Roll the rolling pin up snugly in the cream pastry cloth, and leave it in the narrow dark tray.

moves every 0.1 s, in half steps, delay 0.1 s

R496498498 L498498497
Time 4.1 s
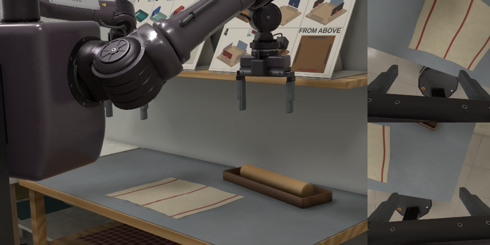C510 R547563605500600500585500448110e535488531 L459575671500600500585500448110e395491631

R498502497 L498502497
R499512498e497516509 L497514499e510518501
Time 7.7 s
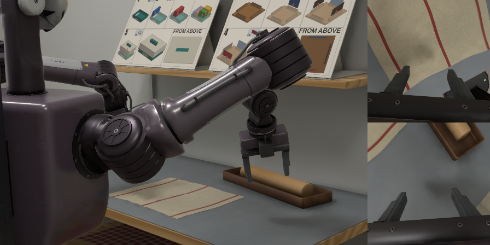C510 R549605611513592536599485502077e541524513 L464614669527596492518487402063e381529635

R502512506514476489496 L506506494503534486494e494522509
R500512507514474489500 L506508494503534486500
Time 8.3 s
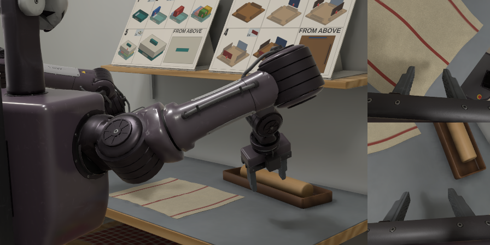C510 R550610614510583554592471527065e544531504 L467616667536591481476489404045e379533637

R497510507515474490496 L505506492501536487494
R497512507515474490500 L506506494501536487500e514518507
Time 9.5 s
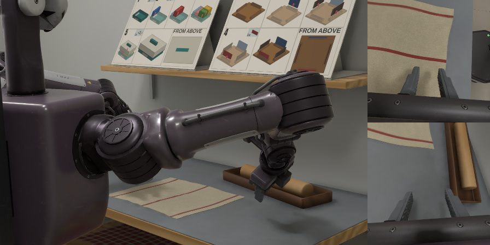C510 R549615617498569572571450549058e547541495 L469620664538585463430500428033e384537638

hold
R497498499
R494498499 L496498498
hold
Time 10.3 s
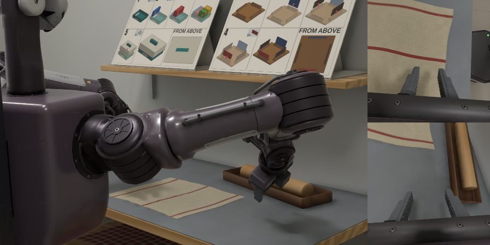C510 R549615618498569572571450549058e547541496 L469620665538585463430500428033e384537638

B518516496
B527524494
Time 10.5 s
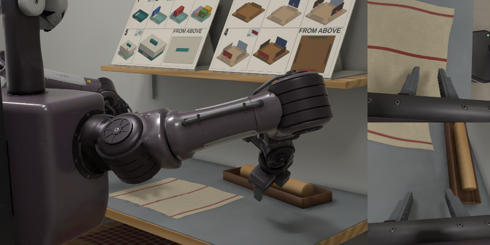C510 R549614619499569573571450549058e546541497 L469619666538585463430500429033e384537640

R497500507 B535530493
B541535492
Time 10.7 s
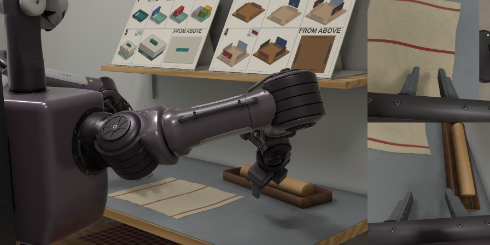C510 R548615627499569572572450548058e545541504 L469620675538585462429500429033e384537648

B544538491
B545539490
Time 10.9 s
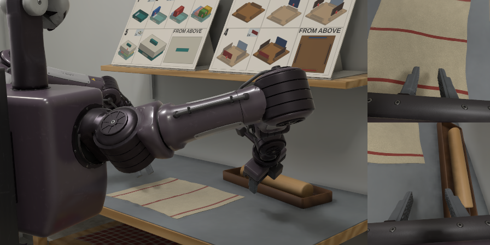C510 R548615638500569572572450548058e543541514 L469620687537585462428500430033e384537660

B545538490
B542536491
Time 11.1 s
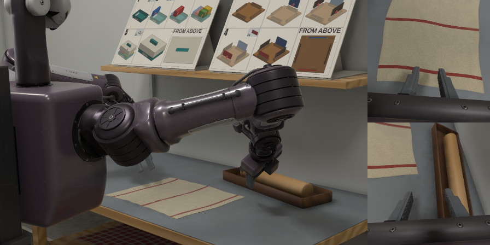C510 R547615649502569572573450546058e540541525 L469620700536585461427500431033e383537674

B537533492
B530527494
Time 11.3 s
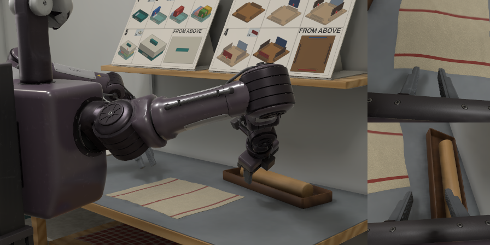C510 R547615662503569572574450545058e537541539 L470620714536585461426500433033e383537692

B523520496
B514512497
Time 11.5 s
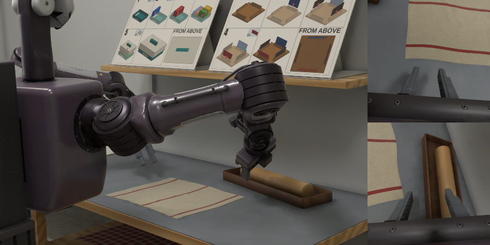C510 R547615667503569572574450545058e537541543 L470620719536585460426500433033e383537696

hold
hold
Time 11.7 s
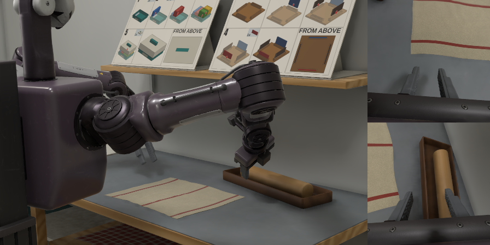C510 R547615670504569572574450545058e536541547 L470620722536584460425500433033e383537701

hold
hold
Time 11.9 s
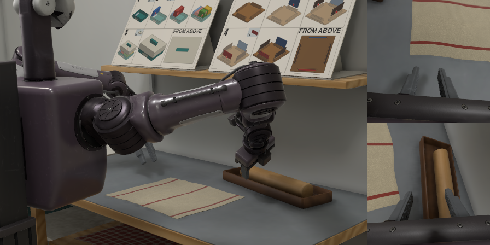C510 R547614669503569572574450544058e536541547 L470619721536585460425500433033e383537701

hold
hold
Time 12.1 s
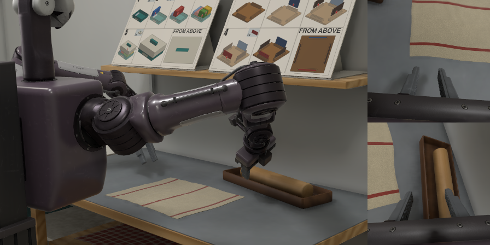C510 R547615668503569572574450544058e536541547 L470620721535585461426500433033e383537701

hold
hold
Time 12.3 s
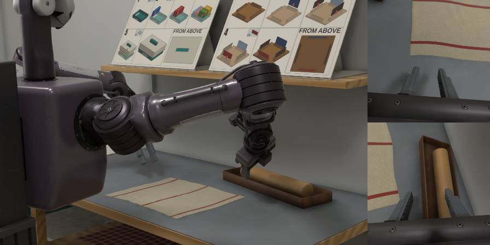C510 R547615669503569572574450545058e536541547 L470620721535585460426500433033e384537701

hold
hold
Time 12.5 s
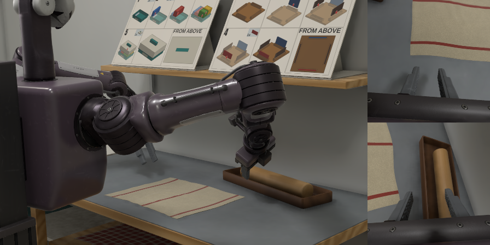C510 R547615669503569572574450544058e536541547 L470620721535585460426500433033e383537701

R510502508
R523504516
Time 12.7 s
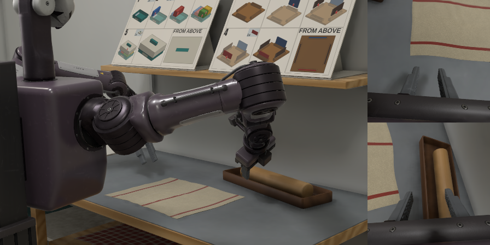C510 R548615670504569572574450544058e536541548 L470620721535585460426500433033e383537701

R539508527
R551510534
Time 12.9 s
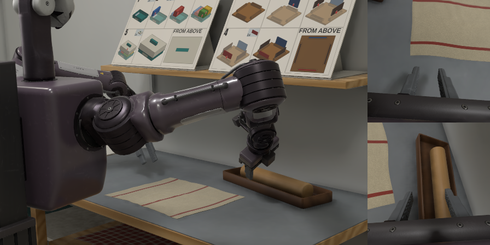C510 R552616672503569572574450545058e537540552 L470620721535585460426500433033e383537701

R546508530500498500500
R532504520e499486543
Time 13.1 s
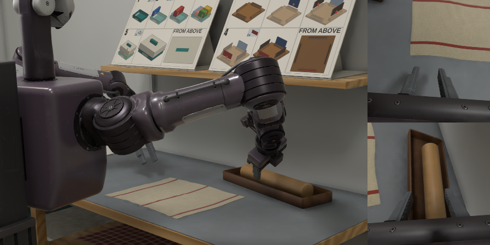C510 R558617676503569572574450545058e537539557 L470620721535585460426500433033e383537701

R514500507e498486530
hold
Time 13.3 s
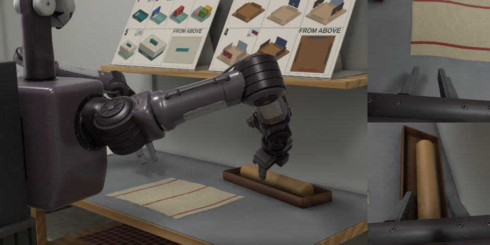C510 R560618677502569572574450546058e537538559 L470620721535585460425500433033e383537701

hold
hold
